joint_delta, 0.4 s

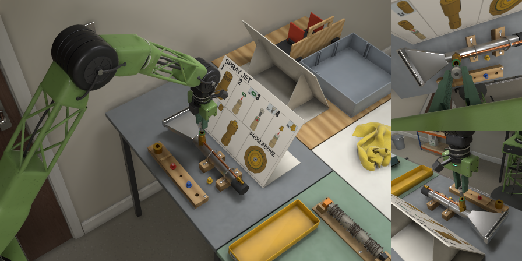R joints -4 39 94 0 48 4, 895 63 986, 0 0 -100, 0 -100 0, 22. Torso joints 611. Base. Camera 242 -821 2232, 38 53 -76, 81 -58 0

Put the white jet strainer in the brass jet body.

R500501499501498500495 B500500500
